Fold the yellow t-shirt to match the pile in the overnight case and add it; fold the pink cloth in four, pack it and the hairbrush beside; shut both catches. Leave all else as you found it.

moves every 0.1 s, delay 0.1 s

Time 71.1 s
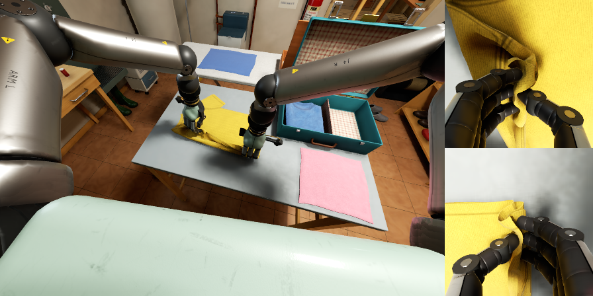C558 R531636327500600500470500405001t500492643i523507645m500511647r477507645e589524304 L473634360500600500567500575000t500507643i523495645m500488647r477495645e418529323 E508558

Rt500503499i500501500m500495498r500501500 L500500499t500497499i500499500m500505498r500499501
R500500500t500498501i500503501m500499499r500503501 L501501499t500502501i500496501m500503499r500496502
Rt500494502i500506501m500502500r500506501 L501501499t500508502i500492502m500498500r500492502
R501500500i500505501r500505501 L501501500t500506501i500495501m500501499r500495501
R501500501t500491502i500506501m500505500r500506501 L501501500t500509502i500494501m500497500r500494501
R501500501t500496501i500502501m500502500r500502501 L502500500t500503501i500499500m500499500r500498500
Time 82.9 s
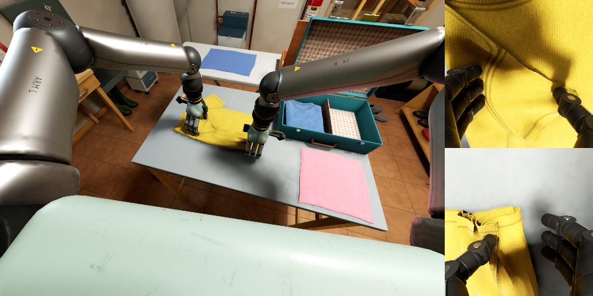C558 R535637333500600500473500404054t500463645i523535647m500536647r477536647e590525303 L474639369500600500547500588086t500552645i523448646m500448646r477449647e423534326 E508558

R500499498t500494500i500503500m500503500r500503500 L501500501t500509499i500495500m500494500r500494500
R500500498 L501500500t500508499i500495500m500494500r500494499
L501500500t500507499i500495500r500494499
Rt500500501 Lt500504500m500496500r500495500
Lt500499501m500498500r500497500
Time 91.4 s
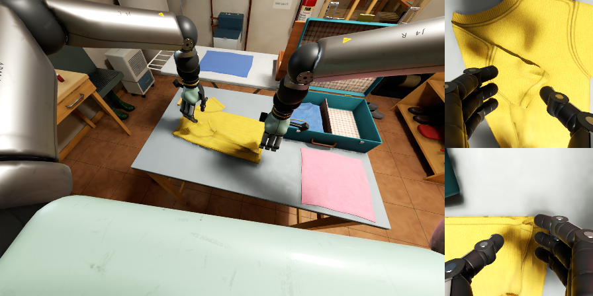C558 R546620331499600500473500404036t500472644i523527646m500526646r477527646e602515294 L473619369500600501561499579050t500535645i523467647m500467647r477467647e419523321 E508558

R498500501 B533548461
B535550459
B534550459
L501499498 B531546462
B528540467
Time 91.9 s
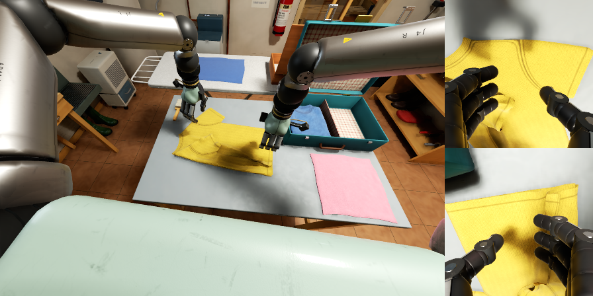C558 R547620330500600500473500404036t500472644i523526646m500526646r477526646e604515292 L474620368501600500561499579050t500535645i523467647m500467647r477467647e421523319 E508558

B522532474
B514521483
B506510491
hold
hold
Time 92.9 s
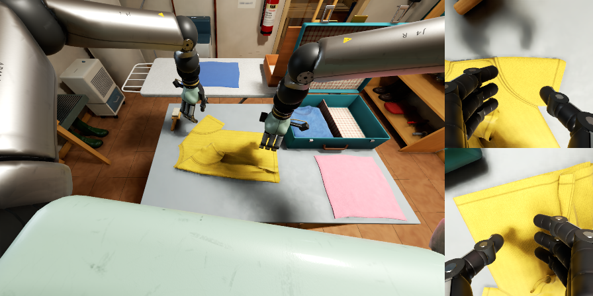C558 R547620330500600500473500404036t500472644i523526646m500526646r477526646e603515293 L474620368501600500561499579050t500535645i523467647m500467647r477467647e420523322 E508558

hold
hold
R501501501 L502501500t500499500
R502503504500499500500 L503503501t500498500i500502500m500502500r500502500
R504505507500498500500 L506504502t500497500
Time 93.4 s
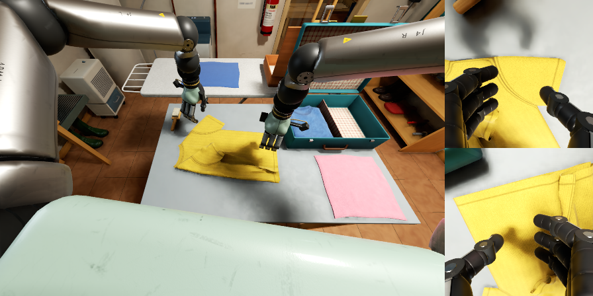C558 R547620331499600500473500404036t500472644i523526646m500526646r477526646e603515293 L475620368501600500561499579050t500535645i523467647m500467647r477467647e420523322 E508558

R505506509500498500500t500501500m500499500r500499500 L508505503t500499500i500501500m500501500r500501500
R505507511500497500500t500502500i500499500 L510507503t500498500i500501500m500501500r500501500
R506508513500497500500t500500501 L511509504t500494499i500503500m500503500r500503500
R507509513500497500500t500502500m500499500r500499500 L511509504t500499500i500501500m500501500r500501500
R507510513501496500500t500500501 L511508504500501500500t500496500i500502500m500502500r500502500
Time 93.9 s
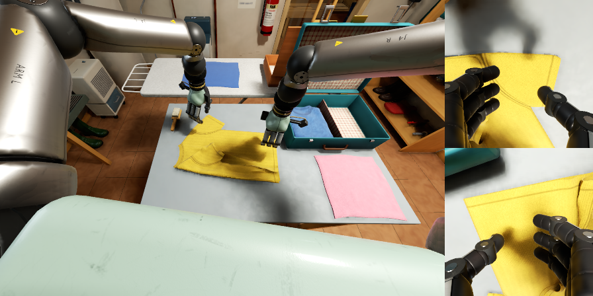C558 R550624337500600500478499403035t500473645i523525646m500526646r477526646e602518295 L479624370500600500561499579044t500531645i523469647m500469647r477469647e425526324 E508558

R506509513501496500500 L511509504t500499500
R507508514500497500500 L511509504t500498500
R507509514500497499500 L511508504t500494499i500503500m500503500r500504500
R506509513500497499500i500499500 L510508504t500498500i500503500m500503500r500503500
R505507512501497500500t500501499 L510508504t500497500i500502500m500502500r500502500
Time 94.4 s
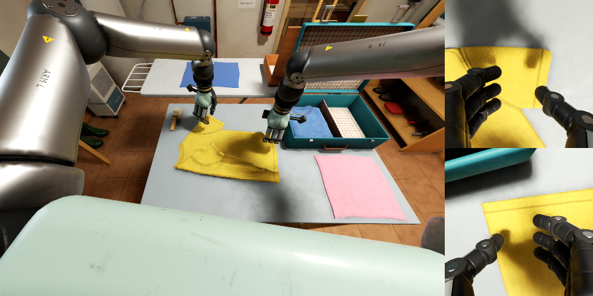C558 R554630345500600499484499401034t500473645i523525646m500525646r477525646e599521298 L485630373500600500562500579038t500528645i523471647m500471647r477472647e433529326 E508558

R505506510501498500500 L508506504t500495499i500503499m500503499r500503499
R504505507500498500500 L507505502t500501500i500501500m500502500r500501500
R503503504 L504503501i500501500m500501500
R501501502
hold
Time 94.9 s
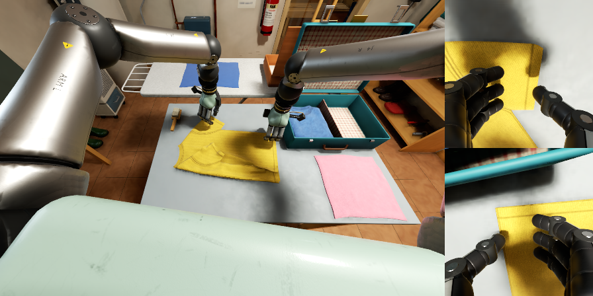C558 R556633350500600499488499401033t500474645i523524646m500525646r477525646e598524299 L489633375500600500562500579035t500527644i523474646m500474646r477474647e438532327 E508558

hold
hold
R500502499 L500502499
R500504500 L500505499500500501500
R499506500 L500506499
R499506500 L500506499
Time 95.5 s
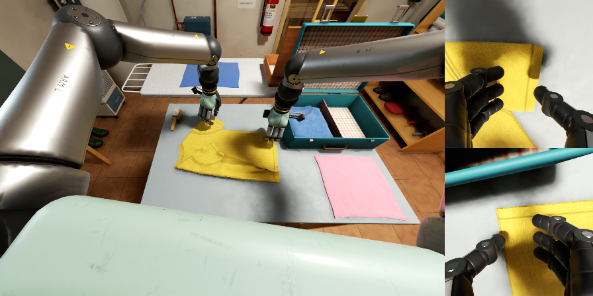C558 R556634350500600500488500401033t500474645i523524646m500525646r477525646e598525300 L489634375500600500562500579036t500528645i523474646m500474646r477474647e439533328 E508558

R499506499501500500500 L499506499
R499505499 L499506499500501500500
R499505500 L500505500
R500505500 L500505500
R500503499
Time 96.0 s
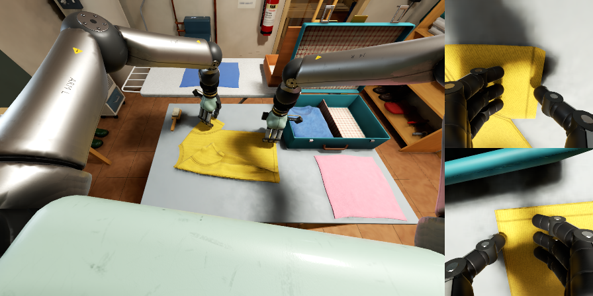C558 R555637351500600500488500401033t500474645i523524646m500525646r477525646e597527301 L489638375499600500562501578036t500528645i523474646m500474646r477474647e440535328 E508558

hold
L500499498
R500499499
hold
R500500499 L500500499
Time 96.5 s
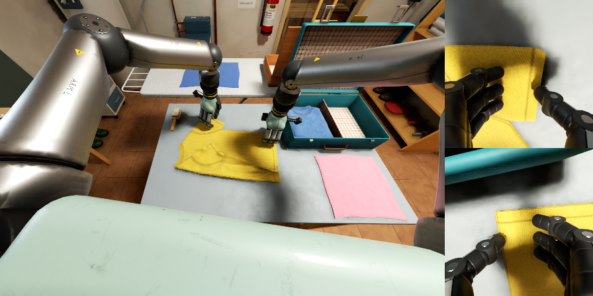C558 R555638351500600500488500401033t500474645i523524646m500525646r477525646e597528301 L489638375499600500562500578036t500528645i523474646m500474646r477474647e440536328 E508558

R500501499 L500501499
L500502499
R500500499 L500502498
L500502498
R499501499 L499502499
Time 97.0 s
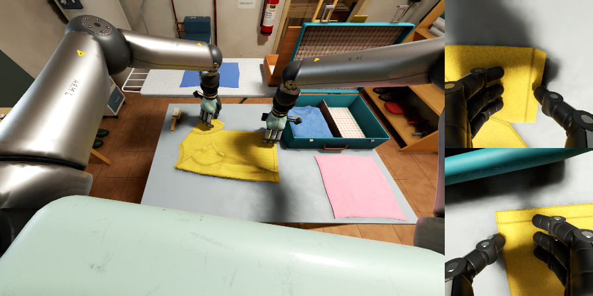C558 R555639351500600500488500401033t500474645i523524646m500525646r477525646e597528301 L489639376499600500562500578036t500528645i523474646m500474646r477474647e440536328 E508558

Rm500499500
R500501499t500501500i500499500r500499500 Lt500499500i500501500m500501500r500502500
L499502498t500498500r500501500
R500501498t500505499i500498500m500498500r500498500 Lt500494499i500503500m500503500r500503500
Rt500502500 L499502498t500491498i500505499m500505499r500505499
R500501498i500499500m500499500r500499500 L499502498t500491498i500505499r500505499
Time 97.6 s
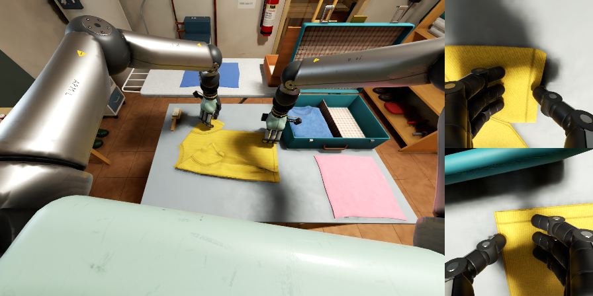C558 R555639351500600500488500401029t500476644i523523646m500523646r477524646e597528301 L489639376499600500562501578031t500525644i523475646m500475646r477475646e440537329 E508558

R500501498t500504499i500498500m500498500r500498500 L499502498t500492498i500505499m500505499r500505499
R499500498t500508497i500496499m500496499r500496499 L499501498i500504500m500504500r500504500
R499501498t500509497m500496499 L499501498t500496499m500504500r500504500
R500501498t500507498i500496499m500496499r500496499 L499501498t500497500i500503500m500503500r500504500
R500500498i500497500m500497500r500497500 L499502498t500497500i500503500m500503500
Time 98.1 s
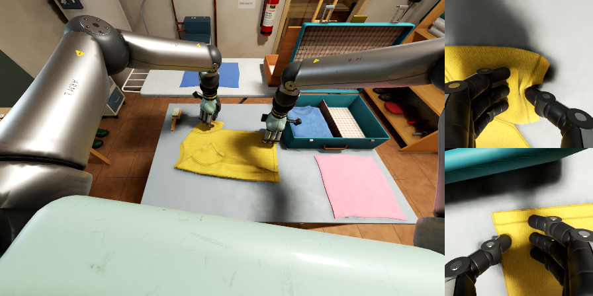C558 R555639350500600500488500401019t500483642i523519645m500520645r477520645e597528301 L489640375499600500563501578016t500516642i523481645m500482645r477481645e439536329 E508558

R500500498t500503500 L499502498t500497500i500503500m500503500r500503500
Ri500498500m500498500r500498500 L499501498t500497500i500503500r500503500
R500501498t500502500i500498500m500498500r500498500 L499501498t500497499i500503500m500503500r500503500
Rt500502500i500497500m500497500r500497500 L499502498t500497499
R499500498t500502500 L499502498i500503500m500503500r500502500
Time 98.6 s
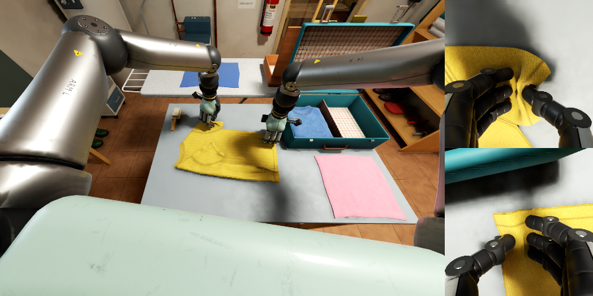C558 R555639349500600500488500401012t500487642i523516645m500517645r477517645e598528301 L488640374499600500562501578009t500512642i523485645m500485645r477485645e439536329 E508558

R499501498t500502500 L499501498t500498500r500502500
R500501498t500503500i500498500m500498500r500498500 L499501498t500498500
R500501497i500498500m500498500r500498500 L498502498t500498500m500502500r500502500
Ri500498500m500498500r500498500 Lt500498500i500501500
R500500498t500502499i500498500m500498500r500498500 L499502498t500498500i500501500m500502500
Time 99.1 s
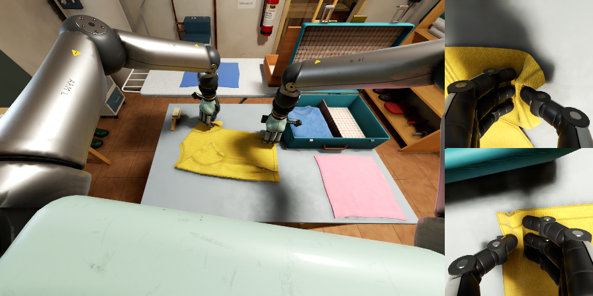C558 R555639349500600500488500401006t500490642i523513645m500513645r477513645e598528301 L488640374499600500562501578005t500510642i523488645m500488645r477488644e438536329 E508558

R500501498 L499501498t500498500i500501500r500501501
R500501498t500502499m500498500 L498501498i500501500r500502500
Rt500502500i500499500r500499500 L498502498t500497499i500501500m500502500
R500501498 Li500501500
L498502497
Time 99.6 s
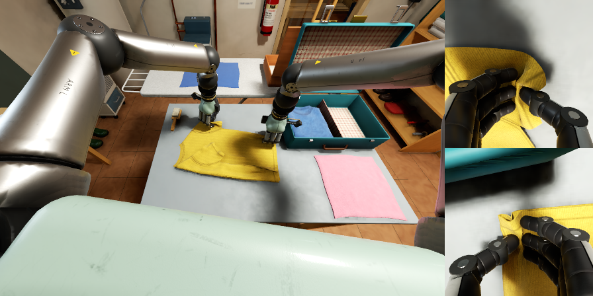C558 R555639348500600500488500401002t500491641i523511645m500511645r477511644e598528301 L487640373500600500562500578002t500509642i523490645m500489645r477490644e437536328 E508558

R500501498t500502500i500499500r500499500
hold
Rm500499501r500499501
hold
Rt500502500i500499501
Rt500503499m500498500r500499500
R500501499
Ri500498500r500498500
Rt500504499
Rm500497500
hold
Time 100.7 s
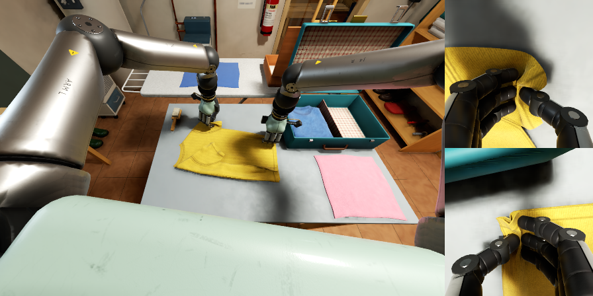C558 R555639348500600500488500401000t500492643i523508645m500510646r477508645e599528301 L487640373500600500562500578002t500509642i523491644m500490645r477491644e437536328 E508558

Ri500499500r500499500
hold
R500500498t500505498m500496499 L499500498500499500500
R500498498i500499500r500498500 L498497497
R499496498 L498492495500498500500
R499493497i500499500 L498488494500496500500m500502500r500501501
R499492496 L498486492500495500500i500501500
R500492496501499499500i500499500 L497485491501495499500t500497499
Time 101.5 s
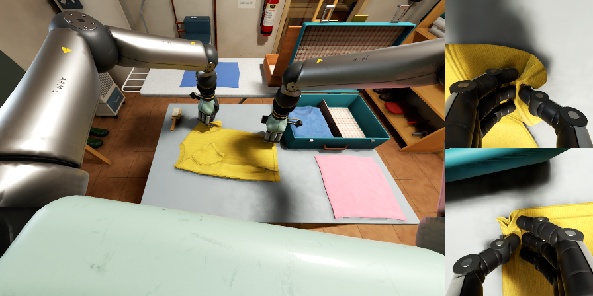C558 R555638347500600500488500401000t500493643i523506645m500511646r477507645e599527300 L487637371500600500560500580002t500509642i523490645m500489645r477490645e435534327 E508558

R500493496504499499500 L497486489502493498500m500503499
R499493495507500499500 L497487487503492498500i500501500
R499494494507500499500m500495499 L497488485504491498500
R500495494507500499500 L497490484504491498500r500501499
R499497494508500500500 L498493484504491498500
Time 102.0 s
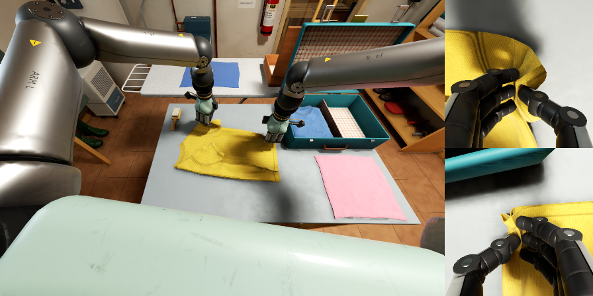C558 R555634345502600508489508401000t500493643i523506645m500511646r477507645e602524297 L485630366502600505548495588001t500508642i523492645m500489646r477491645e425531326 E508558

R499498494508500500500r500499500e510504495 L498494485505492498500
R500499494508500499500t500505499e510507496 L498495486506492498500
R500499495509500499500i500499500e509508497 L498496486506491498500
R500499495509500499500t500505498m500494498e507505497 L498497485506491498500
R500499495509500499500t500505498r500499500e504503498 L498497486505491498500
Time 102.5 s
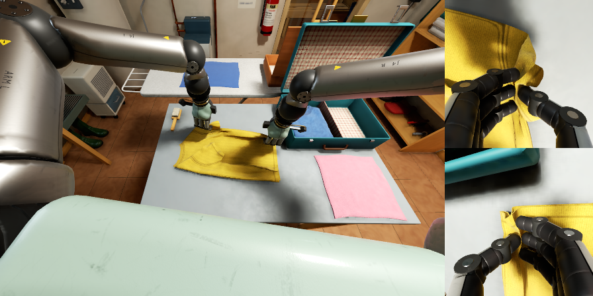C558 R555634343503597523489524403000t500494643i523506645m500511647r477506645e608526294 L484627359504599515533484593001t500508642i523492645m500489646r477492644e417530323 E508558

R499499495509500499500i500499500 L498498486505492498500
R499499494508500499500m500493498 L498499487506492498500
R500500494508500499500t500506498 L498500487507492499500
R500500495508500499500i500499500r500499500 L499500488507492500500
R500500495507500499500 L500500488507492500500
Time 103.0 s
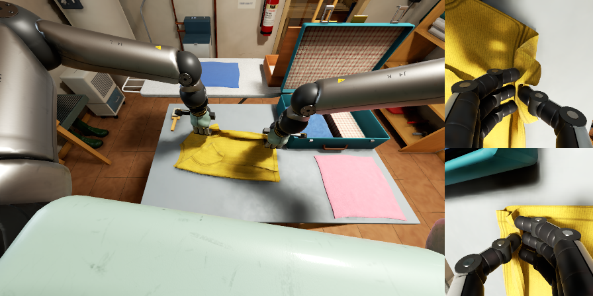C558 R554633341505592539489539409000t500494643i523504645m500511647r477506645e610526293 L483627352505596527517473595001t500508642i523492645m500489646r477492644e413530322 E508558

R500500496507500499500m500492497r500498499 L500501488507491499500
R500501496508500499500t500506497i500499500 L499502488507491500500e513492503
R499501495508500499500 L498502488507492500500e519485502
R500500495507500499500 L499501488507492500500e520489503
R500500495507500499500e501510502 L500502488506492500500e523491504
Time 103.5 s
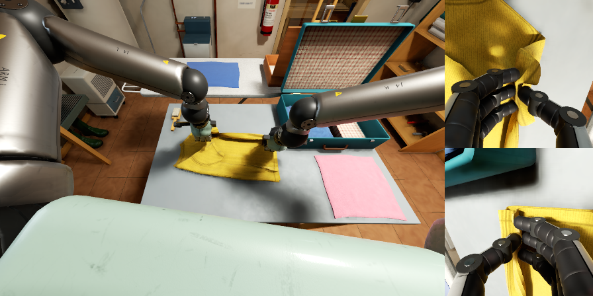C558 R554634339506586551490552415000t500494644i523503645m500511647r477504645e610528294 L483627346500592540501460592001t500508642i523492645m500489646r477492644e419526323 E508558

R499501496508500499500e503515502 L500503489507492500500e531486503
R499502496508500499500e502515503 L499503489507492501500e537485502
R500501496507500499500e499511504 L499503488507492502500e542487501
R499501495507500499500 L499504488508492502500e548490500
R500502495508500499500 L499505488508492502500e552491497
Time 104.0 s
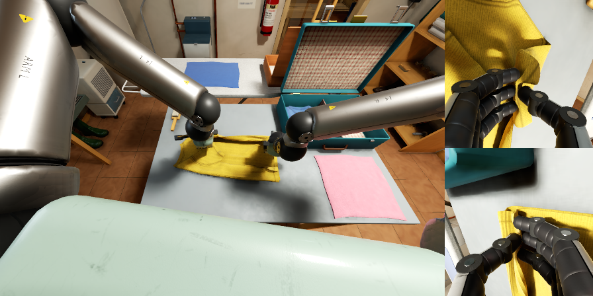C558 R554635338508578562491563423000t500494643i523503645m500511647r477504645e609534295 L482629341492586550488449585001t500508642i523492645m500489646r477492644e437520324 E508558

R499501495508500499500 L499506488507492501500e553494494
R499501495507500499500 L499506489507493501500e548498493
R499502496506500499500 L499505491506494501500e541502493
R499501497505500500500 L500503493504496501500e530503493
R498500497503500500500 L500502495503497501500e522501494
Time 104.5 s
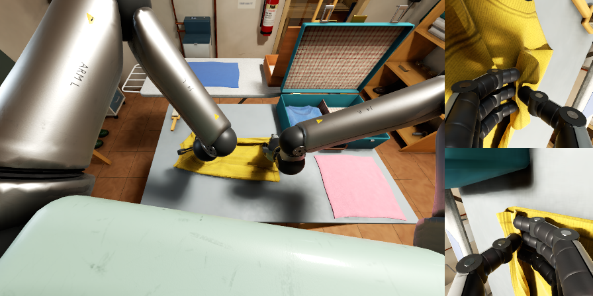C558 R554636336509569572492572431000t500494643i523503645m500511647r477504645e605538299 L482633335483579559479438576001t500508642i523492645m500489646r477492644e463517321 E508558

Le512501496
hold
L499499499
hold
hold
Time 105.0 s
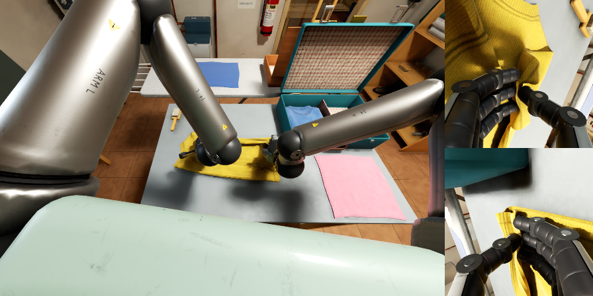C558 R554636336509567574492574433000t500494643i523503645m500511647r477504645e604539300 L482633334481577561478436574001t500508642i523492645m500489646r477492644e470517319 E508558

hold
L499500499
L498500499
hold
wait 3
R499499498 L499499497e503498498
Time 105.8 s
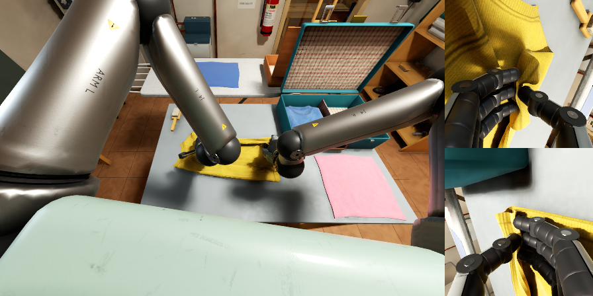C558 R554636336509567574492574433000t500494643i523503645m500511647r477504645e604539300 L482633334481577561478436574001t500508642i523492645m500489646r477492644e469517319 E508558

R499499496 L499499496e505495496
R499499493 L499499494499500499500e505493495
R498498492499500500500 L498499492498500499500e503492495
R497498491 L497498491498500499500
R497498490498501500500 L497499490498500499500
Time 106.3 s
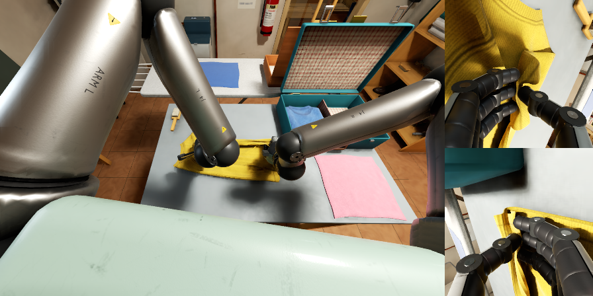C558 R554636334509568573492573433000t500494643i523503645m500511647r477504645e603539301 L481633332482578560477438575001t500508642i523492645m500489646r477492644e472514317 E508558

R497498490e491496503 L498499490498500499500
R498499490499500500500e490493504 L498499490497499499500
R498499490498500500500e490492504 L498498490
R498499490e488490504 L498498490498500499500
R498498490499500500500e488491504 L498499490498501499500
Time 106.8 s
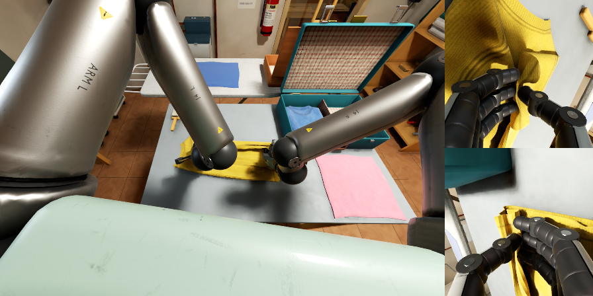C558 R554635329509570571491571430000t500494643i523503645m500511647r477504645e598537303 L481633327483581556476441577001t500508642i523492645m500489646r477492644e471513317 E508558

R498498491499500500500e490492503 L498499492498500500500
R498499493e489491503 L499499494498500500500
R498499495499501500500e491491502 L499499495
Re495495501
R499500498
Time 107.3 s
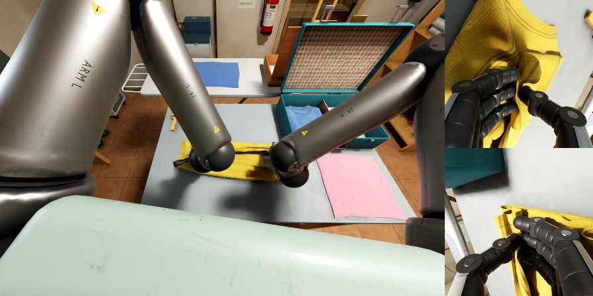C558 R553635326509572569491570429000t500494643i523503645m500511647r477504645e591532305 L480632323484583554476444579001t500508642i523492645m500489646r477492644e470512317 E508558

hold
hold
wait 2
R499498499t500505498
Rt500501499i500503501m500495498r500502501 L499499500
R499498500t500495501i500507502m500498499r500506502 L499499501
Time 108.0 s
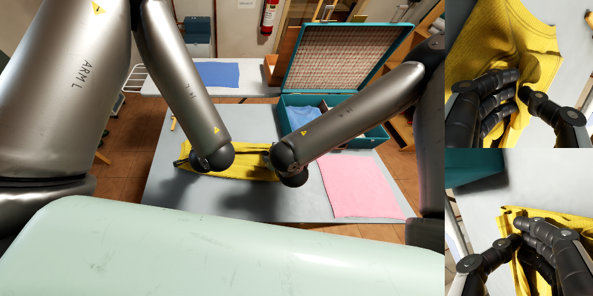C558 R553635326509572569491570429000t500494644i523503645m500511647r477504645e590532305 L480632323483583554476444579001t500508642i523492645m500489646r477492644e470512317 E508558

R499498501r500505502 L499498501
R499497502t500491501i500508501m500502499r500507501 L499498501t500500501i500499501m500502500r500499501
R499497501t500496501i500503500m500501500r500502500 L499498501t500505502i500496501m500499500r500495501
R499497500t500494501i500504500m500504500r500505500 L499498501t500509503i500493502m500496501r500493502
Rt500498500i500502500m500502500r500502500 Lt500508503i500495502m500497501r500495502
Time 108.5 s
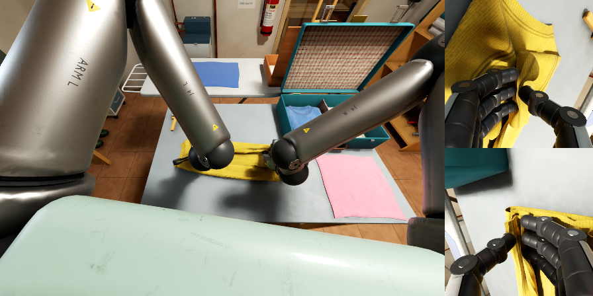C558 R553634327509572569491570429006t500487645i523511647m500511646r477511646e592531305 L480632325483583554476444579003t500510643i523490645m500489646r477490645e468511317 E508558

R499498499t500495500i500505500m500505500r500505500 L499499500t500508502i500494501m500494501r500494501
R500498499t500499500i500502500m500501500r500502500 L499498500t500504501i500498500m500498500r500497500
R500498499t500496500i500504500m500504500r500504500 Lt500505500i500495500m500495500r500495500
R499498499t500495500i500504500m500504500r500504500 Lt500504500i500496500r500496500
Ri500504500r500504500
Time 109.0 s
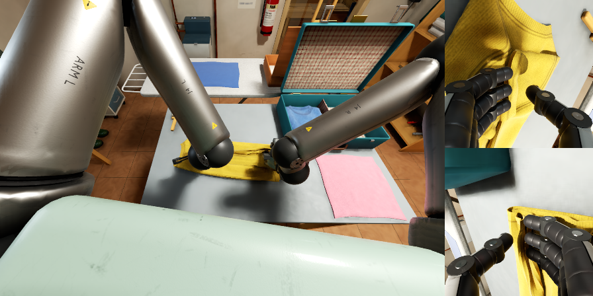C558 R553634327509572569491570429014t500483645i523516647m500515646r477516646e593530304 L480631325483583554476444579017t500518645i523483647m500483647r477483646e467511317 E508558

Rt500497500 Lm500498500
hold
Rt500498500i500502500m500502500r500502500 Lt500502500i500499500m500499500r500499500
R499499498498500500500 L500499498498500499500t500502500i500498500m500498500r500498500
R499499496496500500500m500502500 L500499497497500499500i500499500m500499500
R499498492493500501500t500498500i500502500m500502500r500502500 L501499493494501498500t500502500i500498500m500498500r500498500
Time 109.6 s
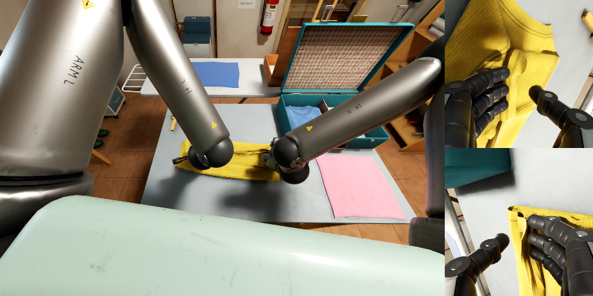C558 R553633327509572568491569428023t500479645i523520647m500519646r477520646e594530303 L480631325484583553476445580024t500522645i523480647m500480647r477480646e466510317 E508558

R498498488491499501500 L503500488492501497500
R497498485490499501500t500498500i500502500m500502500r500502500 L503500485491501497500t500502500i500498500m500498500r500498500
R497498485489500502500e517491488 L503500485491502498500r500499500
R498498489489500502500t500498500i500502500m500502500r500502500 L502499489491502498500r500499500
R498498494489500501500i500501500m500501500r500501500 L501499494491502498500
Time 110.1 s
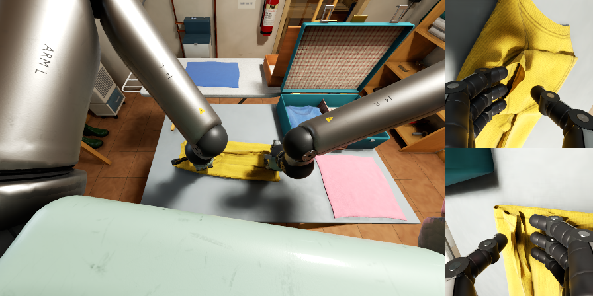C558 R553633321507583556490556418027t500477645i523522647m500522647r477522646e602526298 L482631319488590541476457587028t500524645i523478647m500478647r477478647e456508319 E508558

R498498498489500501500t500499500 L500499497492503498500
R498496500489500501500 L499498499492504498500e467503503
R499494499489500501500 L499496500492504498500e465507503
R499493499490500501500 L499495500492504499500e466508503
R499492500490500502500 L499494500492504499500
